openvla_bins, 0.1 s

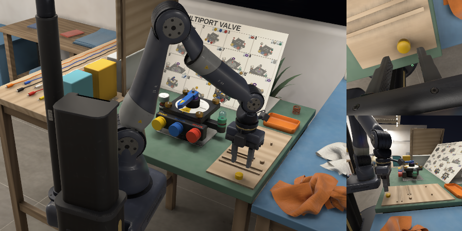R 218 145 1418, -4 88 48, 84 29 -46, 41. Base. Camera 870, 4 -88 -48

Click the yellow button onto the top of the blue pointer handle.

128 132 130 128 128 128 86 128 128 128
